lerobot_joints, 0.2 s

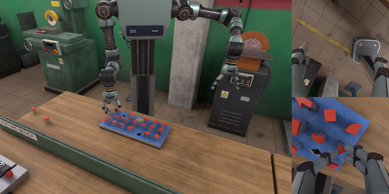R joints -1 -5 105 -6 -104 88, 409 -214 72, 0 0 -100, 1 -100 0, 15, tips 0 -16 146, 12 16 147, -12 15 146. L joints -23 84 112 -105 71 -67, 369 466 190, 0 0 -100, 0 -100 0, 126, tips 0 75 145, 12 -74 147, -12 -74 147. Torso joints 909. Base. Camera 1309 -87 730, -84 7 -53, 8 100 0
{"right_j1.pos": -1.2, "right_j2.pos": -5.1, "right_j3.pos": 105.5, "right_j4.pos": -5.5, "right_j5.pos": -104.1, "right_j6.pos": 87.9, "right_grip.pos": 12, "right_thumb_x.pos": 0.0, "right_thumb_y.pos": -16.5, "right_thumb_z.pos": 145.6, "right_index_x.pos": 11.5, "right_index_y.pos": 15.9, "right_index_z.pos": 146.7, "right_middle_x.pos": -11.5, "right_middle_y.pos": 15.1, "right_middle_z.pos": 146.5, "left_j1.pos": -22.8, "left_j2.pos": 83.6, "left_j3.pos": 112.2, "left_j4.pos": -104.7, "left_j5.pos": 71.4, "left_j6.pos": -66.6, "left_grip.pos": 100, "left_thumb_x.pos": 0.0, "left_thumb_y.pos": 75.1, "left_thumb_z.pos": 145.4, "left_index_x.pos": 11.5, "left_index_y.pos": -74.1, "left_index_z.pos": 146.5, "left_middle_x.pos": -11.5, "left_middle_y.pos": -74.1, "left_middle_z.pos": 146.5, "t1.pos": 909.0, "forward.pos": 0.0, "left.pos": 0.0, "turn_left.pos": 0.0}

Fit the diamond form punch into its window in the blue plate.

{"right_j1.pos": -0.6, "right_j2.pos": -5.4, "right_j3.pos": 107.4, "right_j4.pos": -5.8, "right_j5.pos": -106.7, "right_j6.pos": 87.6, "right_grip.pos": 12, "right_thumb_x.pos": 0.0, "right_thumb_y.pos": -16.1, "right_thumb_z.pos": 145.5, "right_index_x.pos": 11.5, "right_index_y.pos": 15.8, "right_index_z.pos": 146.6, "right_middle_x.pos": -11.5, "right_middle_y.pos": 14.7, "right_middle_z.pos": 146.4, "left_j1.pos": -22.8, "left_j2.pos": 83.6, "left_j3.pos": 112.2, "left_j4.pos": -104.8, "left_j5.pos": 71.4, "left_j6.pos": -66.6, "left_grip.pos": 100, "left_thumb_x.pos": 0.0, "left_thumb_y.pos": 75.2, "left_thumb_z.pos": 145.4, "left_index_x.pos": 11.5, "left_index_y.pos": -74.1, "left_index_z.pos": 146.5, "left_middle_x.pos": -11.5, "left_middle_y.pos": -74.1, "left_middle_z.pos": 146.5, "t1.pos": 908.9, "forward.pos": 0.0, "left.pos": 0.0, "turn_left.pos": 0.0}
